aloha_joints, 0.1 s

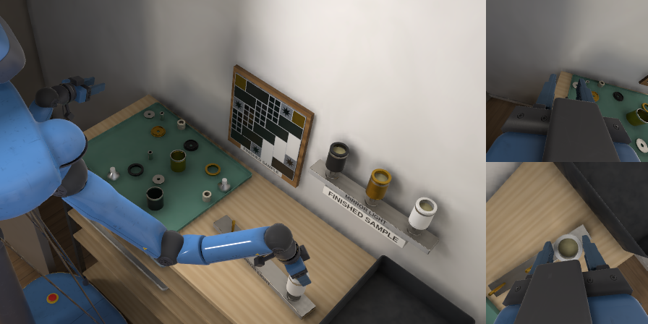R joints 55 40 79 10 -96 -21, 482 -722 153, 37 -22 -90, -51 -86 0, 58. L joints 8 -11 142 0 -60 0, 518 272 233, 94 12 -32, 12 -99 0, 42. Torso joints 680. Base. Camera -368 -1126 1573, 54 42 -73, 68 -73 8
[0.132, -0.191, 2.486, 0.008, -1.047, -0.003, 0.44, 0.961, 0.699, 1.387, 0.179, -1.669, -0.375, 0.62, 0.680, 0.000, 0.000, 0.000]

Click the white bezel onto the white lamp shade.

[0.131, -0.191, 2.486, 0.008, -1.048, -0.003, 0.44, 0.961, 0.707, 1.383, 0.178, -1.673, -0.374, 0.75, 0.680, 0.000, 0.000, 0.000]
